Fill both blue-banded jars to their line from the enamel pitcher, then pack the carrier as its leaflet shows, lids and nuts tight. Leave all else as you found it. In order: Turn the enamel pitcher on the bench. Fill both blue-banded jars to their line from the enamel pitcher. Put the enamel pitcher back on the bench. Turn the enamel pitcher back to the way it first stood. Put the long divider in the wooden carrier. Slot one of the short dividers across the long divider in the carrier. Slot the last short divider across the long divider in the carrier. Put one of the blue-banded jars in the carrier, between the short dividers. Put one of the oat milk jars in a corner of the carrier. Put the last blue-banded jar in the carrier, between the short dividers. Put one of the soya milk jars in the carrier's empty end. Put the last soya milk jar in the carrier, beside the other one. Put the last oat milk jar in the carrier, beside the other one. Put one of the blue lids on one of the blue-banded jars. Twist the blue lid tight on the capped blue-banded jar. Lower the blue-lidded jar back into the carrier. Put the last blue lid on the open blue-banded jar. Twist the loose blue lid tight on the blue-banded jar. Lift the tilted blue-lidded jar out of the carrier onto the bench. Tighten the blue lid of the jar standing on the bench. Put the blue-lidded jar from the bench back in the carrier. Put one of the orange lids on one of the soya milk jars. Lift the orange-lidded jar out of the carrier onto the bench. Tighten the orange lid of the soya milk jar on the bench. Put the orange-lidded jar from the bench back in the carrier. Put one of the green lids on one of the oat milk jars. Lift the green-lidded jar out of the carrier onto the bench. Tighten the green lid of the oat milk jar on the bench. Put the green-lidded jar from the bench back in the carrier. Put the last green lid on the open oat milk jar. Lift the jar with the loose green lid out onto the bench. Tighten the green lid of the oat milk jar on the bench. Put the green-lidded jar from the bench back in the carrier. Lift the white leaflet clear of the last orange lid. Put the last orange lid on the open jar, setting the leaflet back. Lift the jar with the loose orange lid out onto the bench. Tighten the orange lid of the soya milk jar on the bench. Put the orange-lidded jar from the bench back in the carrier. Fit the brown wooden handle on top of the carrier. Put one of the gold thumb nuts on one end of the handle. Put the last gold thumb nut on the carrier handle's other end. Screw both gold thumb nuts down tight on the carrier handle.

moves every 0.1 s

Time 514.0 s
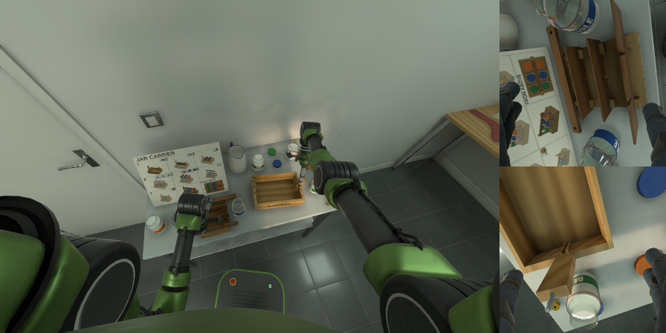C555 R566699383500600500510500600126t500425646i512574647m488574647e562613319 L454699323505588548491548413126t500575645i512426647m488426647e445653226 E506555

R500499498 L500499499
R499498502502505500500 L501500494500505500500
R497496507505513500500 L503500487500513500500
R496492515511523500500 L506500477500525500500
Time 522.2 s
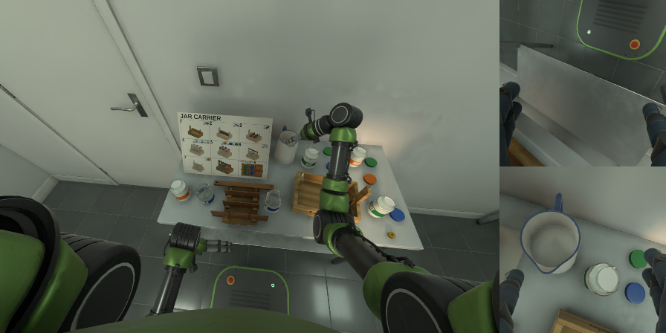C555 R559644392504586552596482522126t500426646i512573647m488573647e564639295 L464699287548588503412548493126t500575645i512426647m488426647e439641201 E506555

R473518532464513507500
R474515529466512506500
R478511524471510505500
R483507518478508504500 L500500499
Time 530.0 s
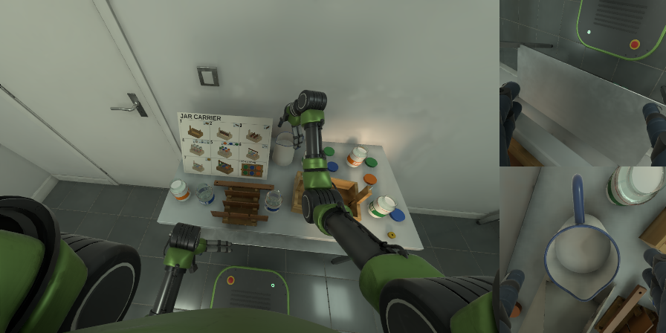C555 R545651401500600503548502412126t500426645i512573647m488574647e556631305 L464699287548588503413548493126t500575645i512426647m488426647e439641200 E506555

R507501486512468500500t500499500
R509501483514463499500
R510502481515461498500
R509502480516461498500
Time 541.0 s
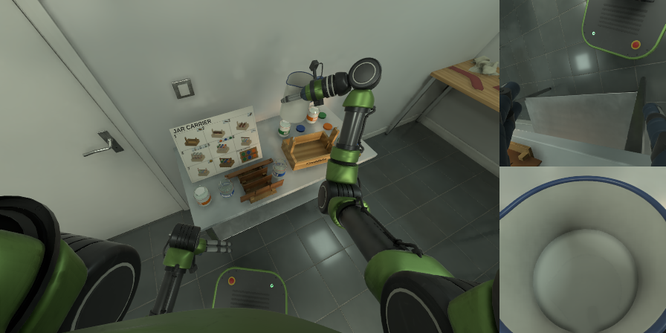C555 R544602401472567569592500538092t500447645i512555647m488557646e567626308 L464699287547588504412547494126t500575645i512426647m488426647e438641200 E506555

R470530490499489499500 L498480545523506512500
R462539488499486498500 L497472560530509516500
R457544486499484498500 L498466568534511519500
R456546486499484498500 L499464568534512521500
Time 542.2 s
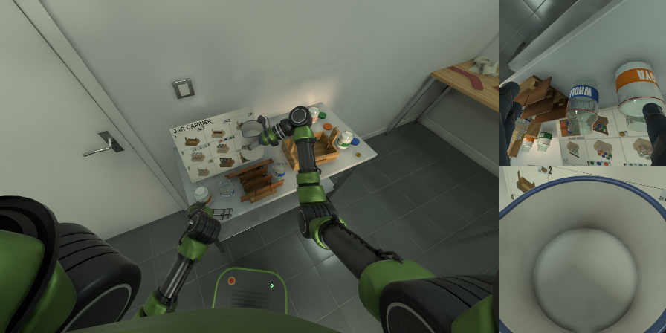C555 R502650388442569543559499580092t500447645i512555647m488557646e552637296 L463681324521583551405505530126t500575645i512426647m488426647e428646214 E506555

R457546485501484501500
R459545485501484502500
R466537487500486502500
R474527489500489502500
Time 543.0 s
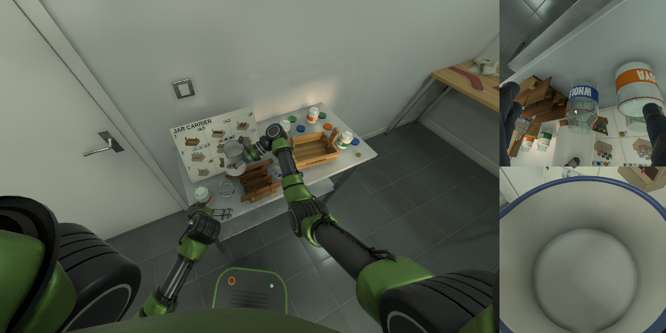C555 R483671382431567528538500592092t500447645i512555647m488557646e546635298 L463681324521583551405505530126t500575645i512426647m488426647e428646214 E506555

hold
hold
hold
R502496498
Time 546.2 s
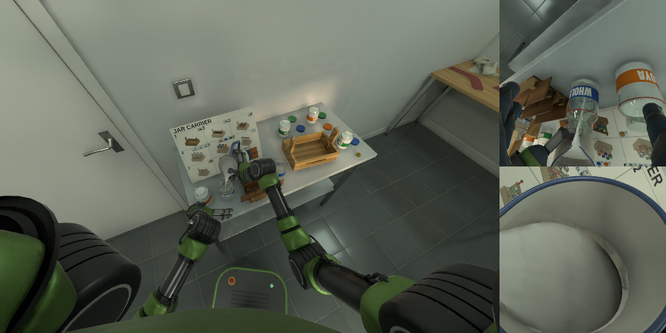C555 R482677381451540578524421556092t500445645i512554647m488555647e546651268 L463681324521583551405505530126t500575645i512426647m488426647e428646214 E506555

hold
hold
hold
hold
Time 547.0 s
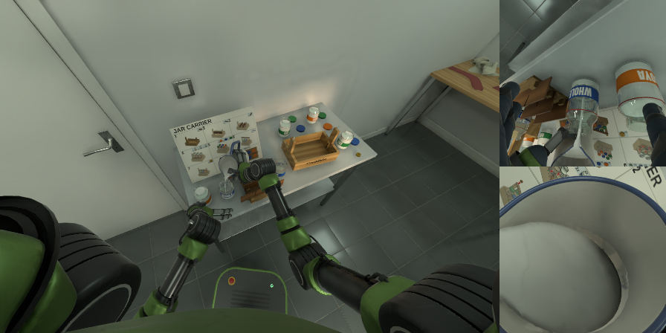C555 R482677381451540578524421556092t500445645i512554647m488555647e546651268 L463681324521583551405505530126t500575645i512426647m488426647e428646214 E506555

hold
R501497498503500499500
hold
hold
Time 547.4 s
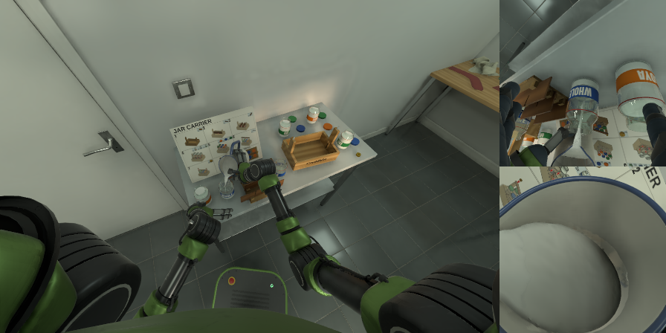C555 R482677381452539579523419554092t500445645i512554647m488555647e546651267 L463681324521583551405505530126t500575645i512426647m488426647e428646214 E506555

R500496498502500500500
hold
R500496498502500499500
R501497498502500499500
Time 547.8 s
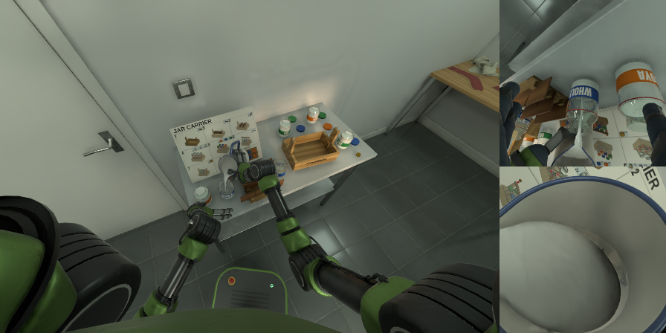C555 R482677381452538579523419553092t500445645i512554647m488555647e546652267 L463681324521583551405505530126t500575645i512426647m488426647e428646214 E506555

R501497498
R501497498503500500500
hold
R501496498502500499500
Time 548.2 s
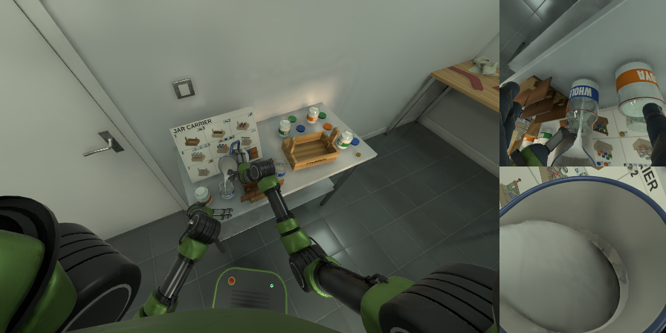C555 R482677381452537580523418552092t500445645i512554647m488555647e546652266 L463681324521583551405505530126t500575645i512426647m488426647e428646214 E506555

R501496498502500499500
hold
hold
R501497498502500500500
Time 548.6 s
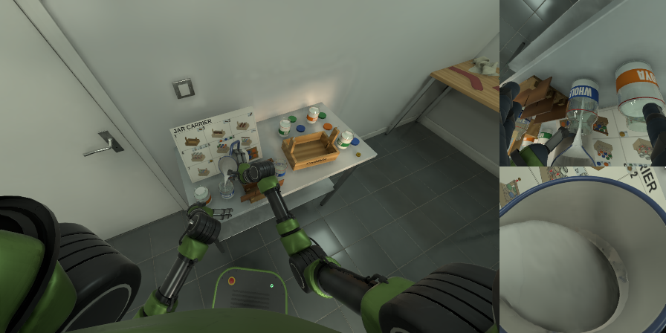C555 R482677381452536580522417551092t500445645i512554647m488555647e546652266 L463681324521583551405505530126t500575645i512426647m488426647e428646214 E506555

R501497498502500499500
hold
R500496498502500499500
hold
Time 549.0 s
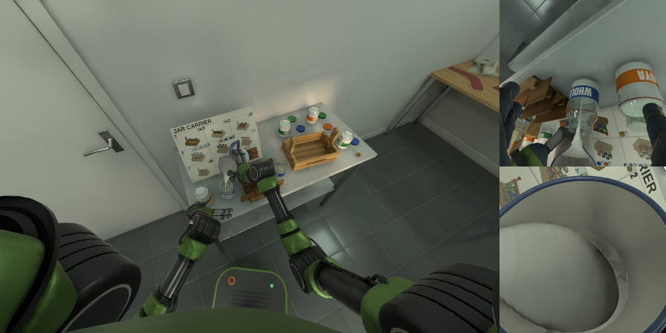C555 R482676380452536580522416550092t500445645i512554647m488555647e546652265 L463681324521583551405505530126t500575645i512426647m488426647e428646214 E506555

R501496498503500500500
R501497499
hold
R501497498502500499500
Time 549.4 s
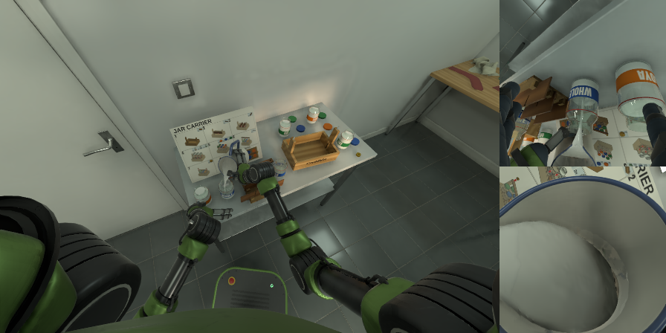C555 R481676381452534581522415548092t500445645i512554647m488555647e546652265 L463681324521583551405505530126t500575645i512426647m488426647e428647214 E506555

hold
R501497498502500499500
hold
R500497498502500499500
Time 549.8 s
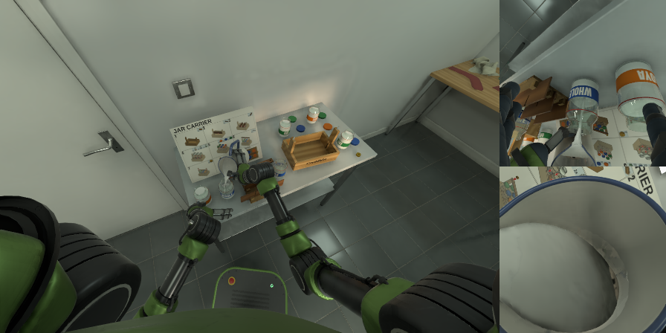C555 R482676381453534581521414547092t500445645i512554647m488555647e547652265 L463681324521583551405505530126t500575645i512426647m488426647e428647214 E506555

hold
R500497498502500499500
R501497498502500500500
R501497498502500500500
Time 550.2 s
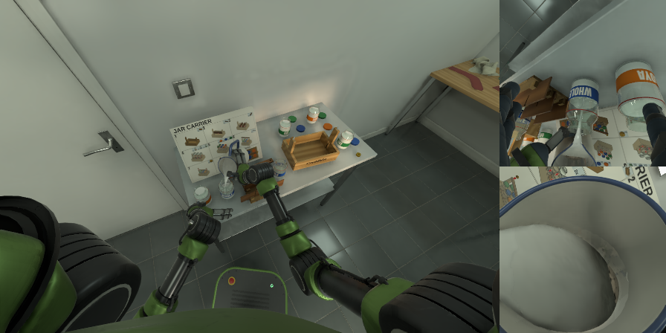C555 R481676381453533582520414546092t500445645i512554647m488556647e546652264 L463681324521583551405505530126t500575645i512426647m488426647e428647214 E506555

R501497498502500500500
R501497498502500499500
R501497498502500499500
hold
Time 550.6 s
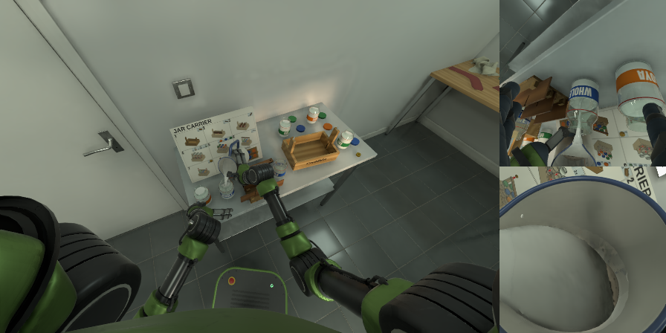C555 R481676380453532582520413545092t500445645i512554647m488556647e547652264 L463681324521583551405505530126t500575645i512426647m488426647e428647214 E506555

R500496498502500500500
hold
R500496498502500500500
R501497498
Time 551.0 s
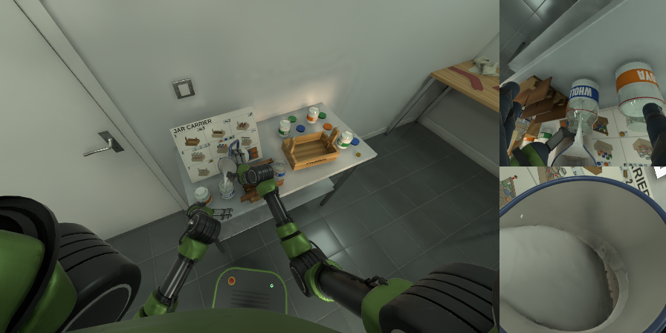C555 R481675380453531583520412544092t500445645i512554647m488556647e547653264 L463681324521583551405505530126t500575645i512426647m488426647e428647214 E506555

hold
hold
R501497499500500500500
R501499499496500501500
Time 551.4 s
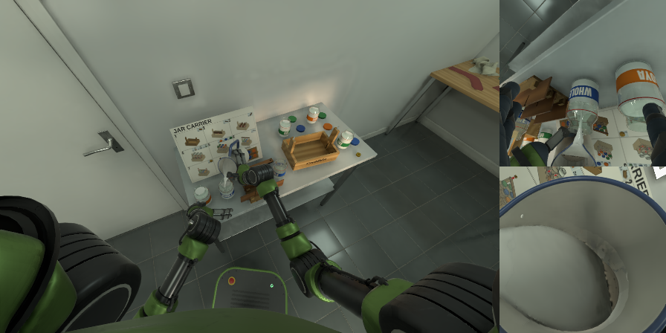C555 R481675380453531583520412544092t500445645i512554647m488556647e547653263 L463681324521583551405505530126t500575645i512426647m488426647e428647214 E506555

R501500500492500503500
R502502500489500504500
R502501500488500505500
hold
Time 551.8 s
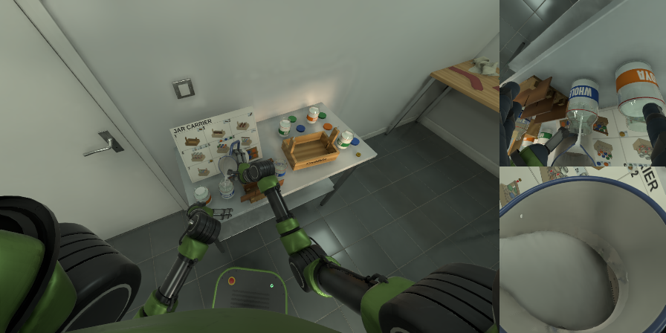C555 R482677381452538579523419554092t500445645i512554647m488556647e546652267 L463681324521583551405505530126t500575645i512426647m488426647e428646214 E506555

R501498499496500502500
hold
hold
hold
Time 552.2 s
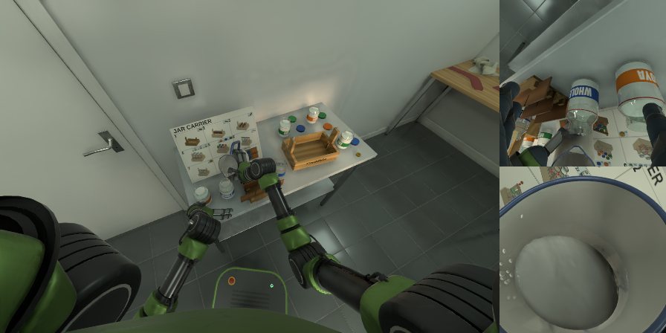C555 R482677381451541577525422557092t500445645i512554647m488556647e546651268 L463681324521583551405505530126t500575645i512426647m488426647e428646214 E506555

hold
hold
hold
hold
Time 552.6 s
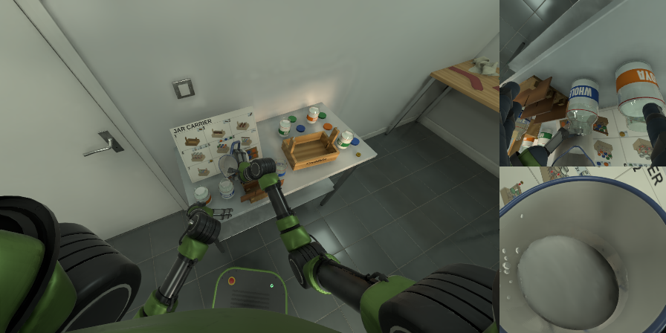C555 R482677381451541577525422557092t500445645i512554647m488556647e546651268 L463681324521583551405505530126t500575645i512426647m488426647e428646214 E506555

hold
hold
hold
hold
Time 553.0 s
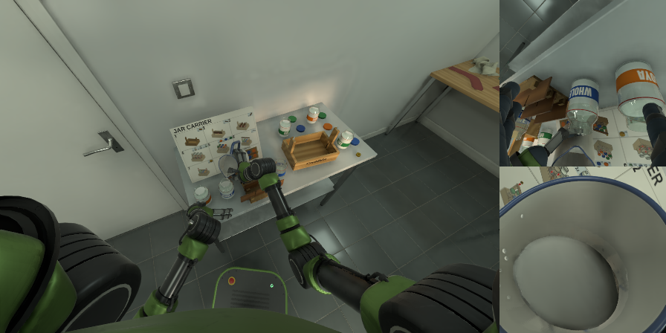C555 R482677381451541577525422557092t500445645i512554647m488556647e546651268 L463681324521583551405505530126t500575645i512426647m488426647e428647214 E506555

hold
hold
hold
hold
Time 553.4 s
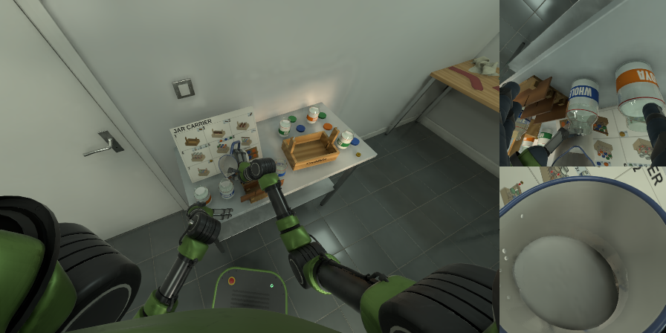C555 R482677381451541577525422557092t500445645i512554647m488556647e546651268 L463681324521583551405505530126t500575645i512426647m488426647e428646214 E506555

hold
hold
R500497498503500499500
R500496498506500498500
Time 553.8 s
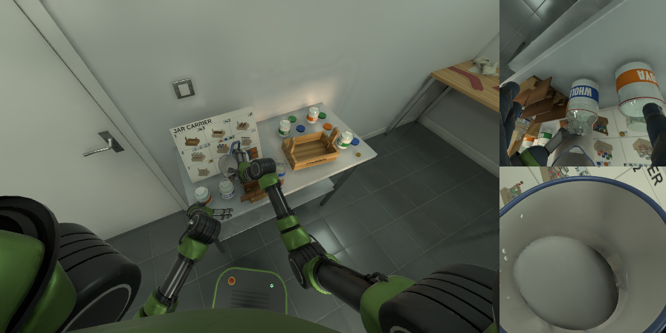C555 R482677381451540577525421557092t500445645i512554647m488556647e546651268 L463681324521583551405505530126t500575645i512426647m488426647e428646214 E506555

R500495497508500497500
R501495497508500497500
R501496497507500497500
R501496498506500498500
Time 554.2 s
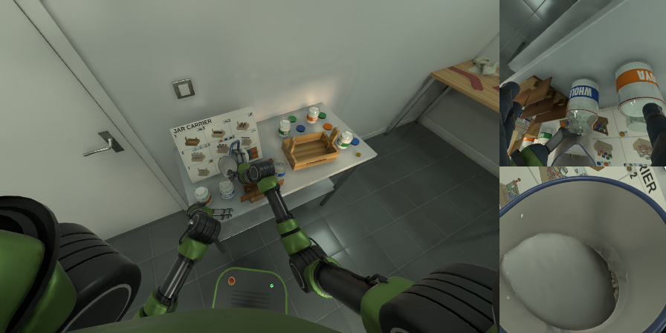C555 R482676381452536580522416550092t500445645i512554647m488556647e546652266 L463681324521583551405505530126t500575645i512426647m488426647e428647214 E506555

R501496498505500498500
R501496498505500498500
R500496498505500498500
R500496497505500499500
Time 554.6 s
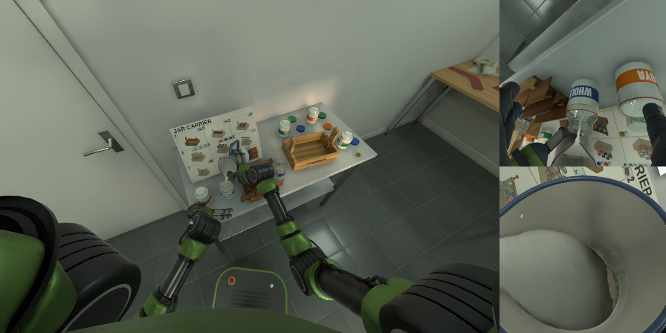C555 R482676380453532582520413546092t500445645i512554647m488556647e547652264 L463681324521583551405505530126t500575645i512426647m488426647e428646214 E506555

R500496497505500499500
R501496497504500499500
hold
hold
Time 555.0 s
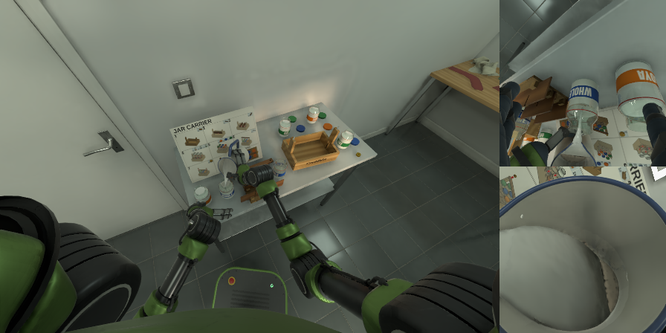C555 R481675380453529583519411542092t500445645i512554647m488556647e547653263 L463681324521583551405505530126t500575645i512426647m488426647e428647214 E506555

hold
hold
hold
hold
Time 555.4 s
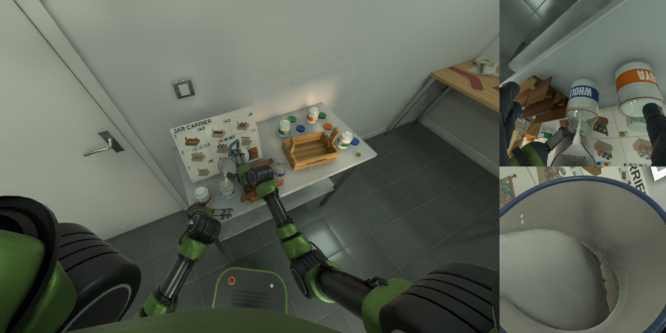C555 R481675380453529583519411542092t500445645i512554647m488556647e547653263 L463681324521583551405505530126t500575645i512426647m488426647e428647214 E506555

hold
hold
hold
hold
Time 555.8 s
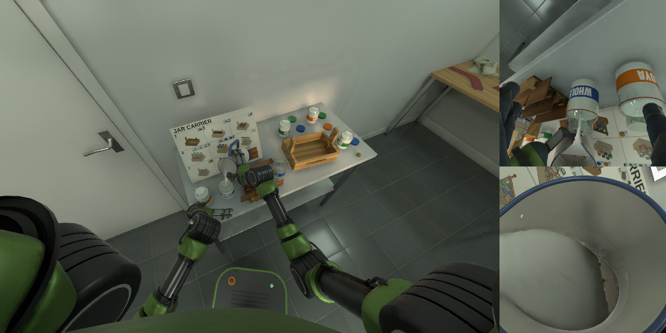C555 R481675380453529583519411542092t500445645i512554647m488556647e547653263 L463681324521583551405505530126t500575645i512426647m488426647e428647214 E506555

R501499499497500501500
R501501500492500503500
R501502501488500505500
R501502501488500505500
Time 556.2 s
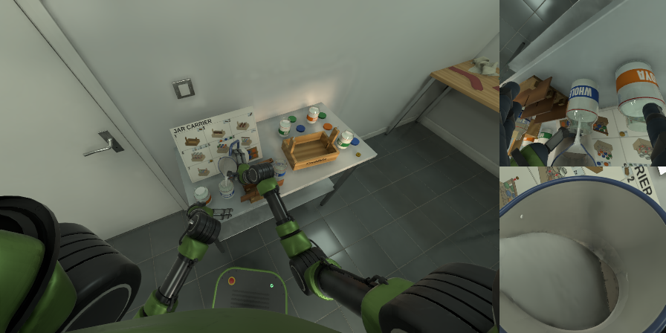C555 R481676381452534581522415549092t500445645i512554647m488556647e546652265 L463681324521583551405505530126t500575645i512426647m488426647e428647215 E506555

R502500500491500503500
R501498499
R501498498
hold
